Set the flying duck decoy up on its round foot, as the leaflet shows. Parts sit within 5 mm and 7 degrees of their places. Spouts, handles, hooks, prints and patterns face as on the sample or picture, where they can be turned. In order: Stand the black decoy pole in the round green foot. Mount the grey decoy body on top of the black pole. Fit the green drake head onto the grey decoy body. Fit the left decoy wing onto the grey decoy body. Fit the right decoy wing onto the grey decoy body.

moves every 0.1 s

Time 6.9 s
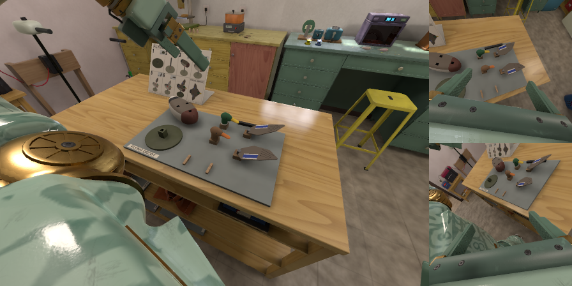C545 R552544262447556563585535540110e609569191 L488528344555575536558496419110e392516311 E549545

hold
B500502502
B501509507
L499500500 B502518513
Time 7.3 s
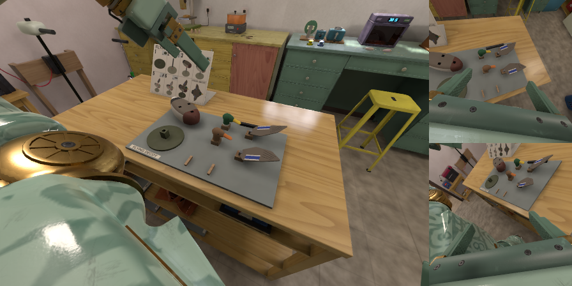C545 R551544262447556564585535540110e609569190 L488528344555575536558496419110e393516312 E549545

R498500502 B503527519
B503535525
B503542531
B503548536
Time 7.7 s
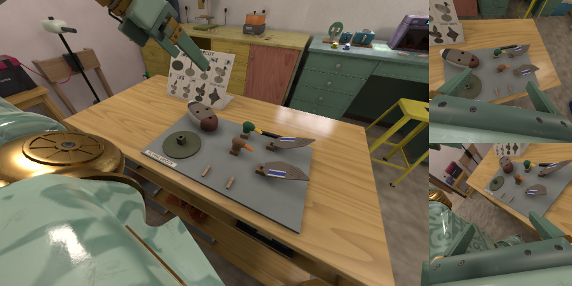C545 R552544262447556564585535540110e610569187 L488528343555575536558496419110e395516311 E549545

B504554539
B504557542
L499500501 B504559543
B504560544
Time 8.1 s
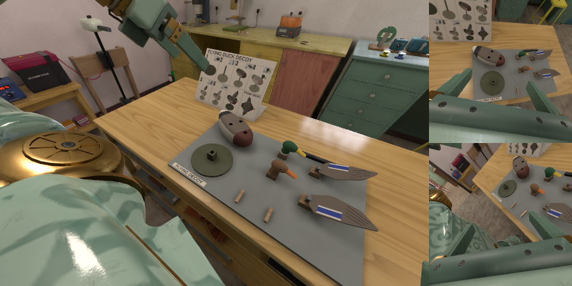C545 R552544262447556563585535540110e611569186 L488528344555575536558496419110e395516310 E549545

B504558542
B504556542
B504552538
B503548535
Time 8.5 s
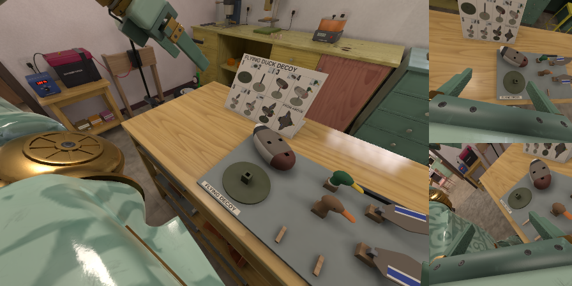C545 R552544262447556563585535540110e610569187 L488528344555575536558496419110e395516310 E549545

B503541530
B503533525
B502525519
B502517512
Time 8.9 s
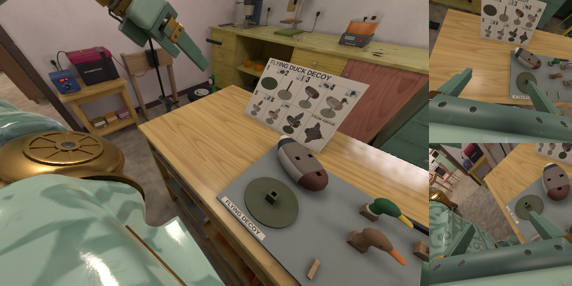C545 R552544262447556563585535540110e610569189 L488528344555575536558496419110e393516311 E549545

B501508505
hold
hold
hold
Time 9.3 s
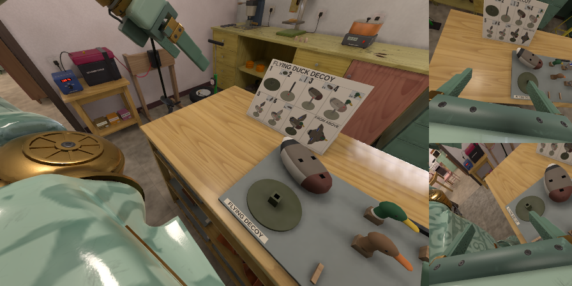C545 R552544262447556564585535540110e609569191 L488528344555575536558496419110e392516312 E549545

hold
hold
hold
hold
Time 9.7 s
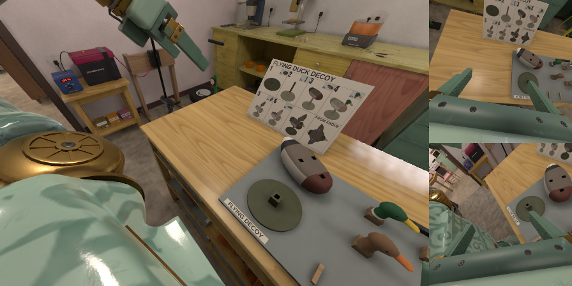C545 R552544262447556563585535540110e609569191 L488528344555575536558496419110e392516311 E549545

E488499
E462497
E428494
E396491
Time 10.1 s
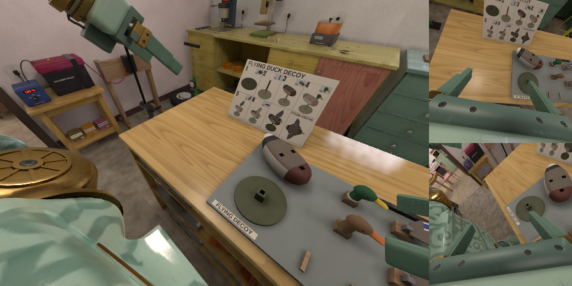C544 R546545271436556553576535554110e615569211 L468528339548575545572496431110e380516291 E539544

E373489
E361488
E363489
E380490
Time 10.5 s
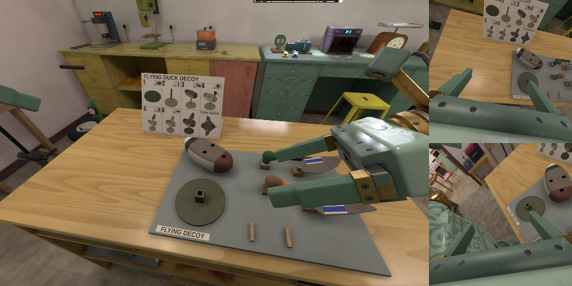C541 R518545289418556510535535587110e609570276 L415529305516575564598496481110e368517216 E506541

E408493
E444495
hold
hold
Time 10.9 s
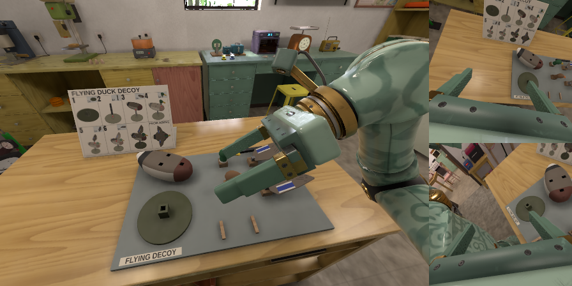C540 R503546291418556489512535593110e594571302 L400530281499575566600496506110e376517183 E491540

hold
hold
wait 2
R502504504501498495460
R504509511503496488460
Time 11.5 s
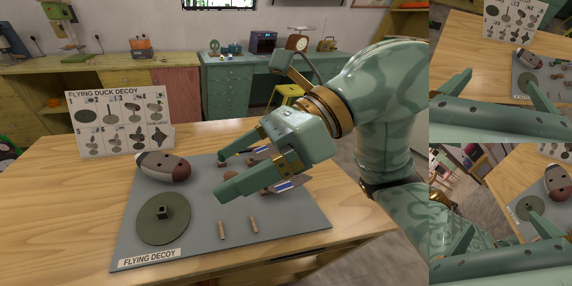C540 R503546292420558488511534593110e594569303 L400530280499575566600496507110e376517182 E491540

R507518525505493481460
R509526537506491477460
R512530543506491476460
R513531544507492476500
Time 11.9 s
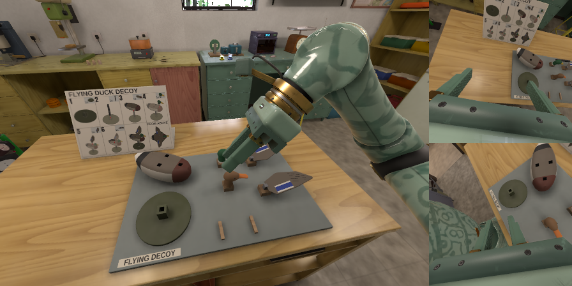C540 R506557306443581485508524597030e595556306 L400530280499575566600496507110e376517182 E491540

R513530545507492477500
R512530546507492478500
R512530545506492478500
R513529544506493479500
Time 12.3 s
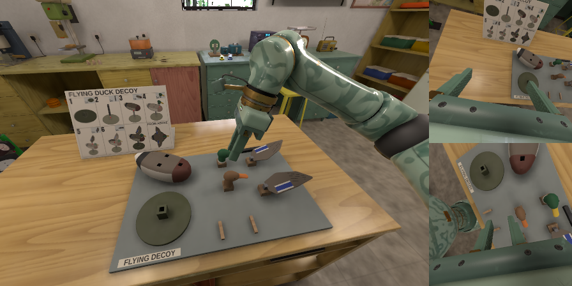C540 R512570325474596487502514599030e590543310 L400530280499575566600496507110e376517182 E491540

R513529545507493479500
R513528545507493479500
R512528545506492480500
R512529544506492480500
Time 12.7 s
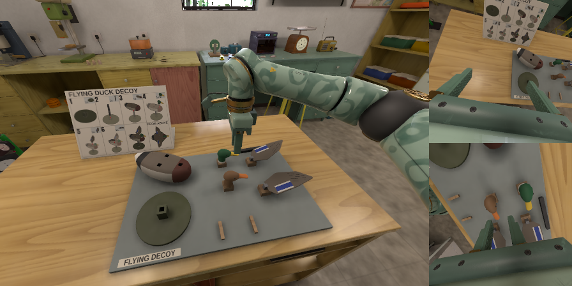C540 R517582344505600493494507600030e578535314 L400530280499575566600496507110e376517182 E491540

R513529544506493481500
R513529544506493481500e460505505
R513530543506493481500e457512503
R513531542506493482500
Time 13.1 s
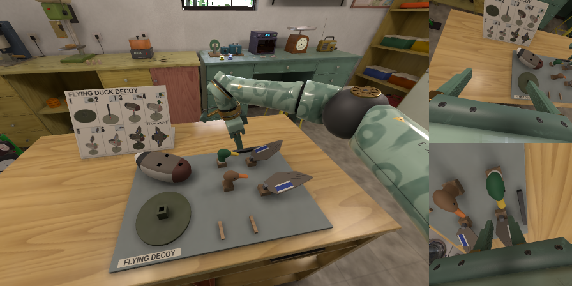C540 R524595363533594502486503599030e561536316 L400530280499575566600496507110e376517182 E491540

R514532539506493485500
R515534534504494487500
R513530522503496492500
R510523509
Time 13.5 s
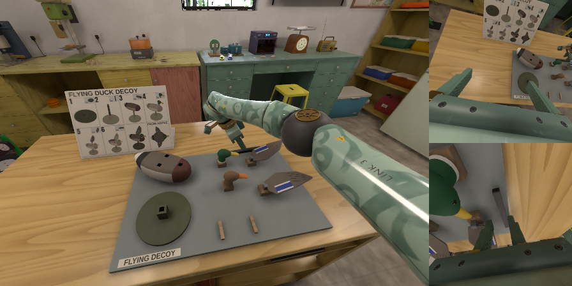C540 R529607377548587509479502598030e545546315 L400530280499575566600496507110e376517182 E491540

R507515503
R504509501
R501504500
hold
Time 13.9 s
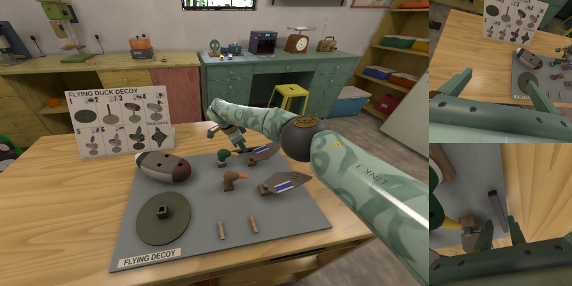C540 R532612378549586511478500598030e546549314 L400530280499575566600496507110e376517182 E491540

hold
hold
hold
R502504501
R504509502
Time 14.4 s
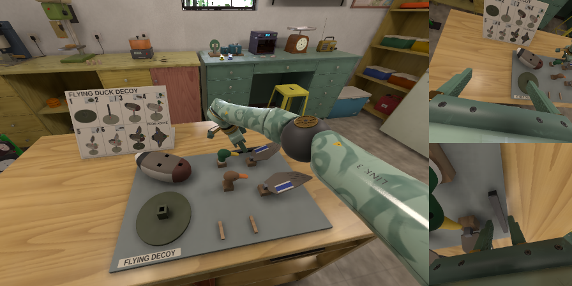C540 R533613378549587511478500598030e546549315 L400530280499575566600496507110e376518182 E491540

R504510501500499500500
R504507501500499500470
R503503500
R501501500
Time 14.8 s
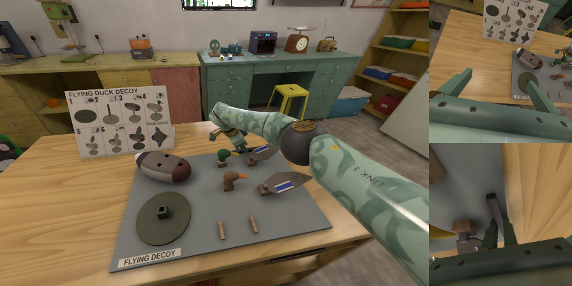C540 R534616379549587511477500597012e546551314 L400530280499575566600496507110e376517182 E491540

hold
R500500500
R500495500
R499487499
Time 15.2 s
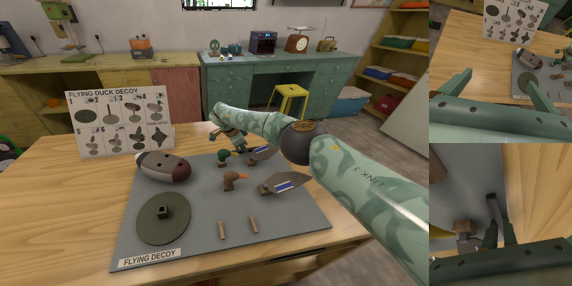C540 R534616379549587511477500597012e547551314 L400530280499575566600496507110e376518182 E491540

R494470493
R488456485500500502500
R479456477498501509500
R472462470496501515500
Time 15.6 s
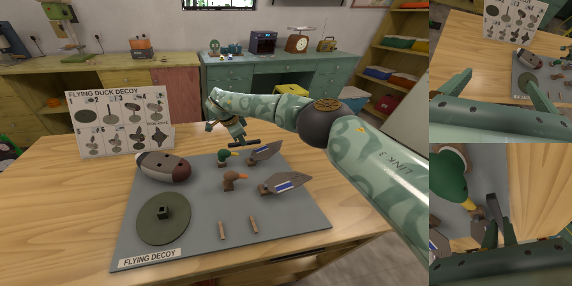C540 R529601374544589511477499597012e554539316 L400530280499575566600496507110e376518182 E491540

R466470464495501520500e530486501
R461474460495501523500e530496500
R460479459494501524500e527505499
R459481458494500525500
